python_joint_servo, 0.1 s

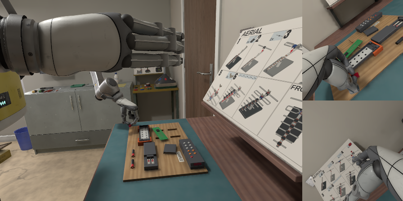R joints 6 46 38 138 -121 68 -84, 504 -325 425, 67 73 -14, 74 -68 1, 104, tips 9 -10 133, 25 112 135, 7 113 135, -11 113 131. L joints 82 76 -127 126 -1 -29 109, 518 240 61, -4 -11 -99, -93 37 0, 0, tips 18 -40 123, 19 -61 124, 7 -48 73, -11 -45 65. Torso joints 845. Base. Camera 448 -627 410, 21 95 -25, 97 -23 -6
right.servo_j([0.113, 0.806, 0.666, 2.405, -2.114, 1.180, -1.466])
right.gripper.move(0.104)
right.move_thumb(0.009, -0.010, 0.133)
right.move_index(0.025, 0.112, 0.135)
right.move_middle(0.007, 0.113, 0.135)
right.move_ring(-0.011, 0.113, 0.131)
left.servo_j([1.433, 1.325, -2.214, 2.207, -0.024, -0.507, 1.910])
left.gripper.move(0.000)
left.move_thumb(0.018, -0.040, 0.123)
left.move_index(0.019, -0.061, 0.124)
left.move_middle(0.007, -0.048, 0.073)
left.move_ring(-0.011, -0.045, 0.065)
torso.move(0.845)
base.move(0.000, 0.000, 0.000)

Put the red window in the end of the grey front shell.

left.servo_j([1.443, 1.319, -2.223, 2.208, -0.016, -0.509, 1.900])
left.move_thumb(0.018, -0.044, 0.121)
left.move_index(0.020, -0.058, 0.122)
left.move_middle(0.007, -0.047, 0.074)
left.move_ring(-0.011, -0.044, 0.066)
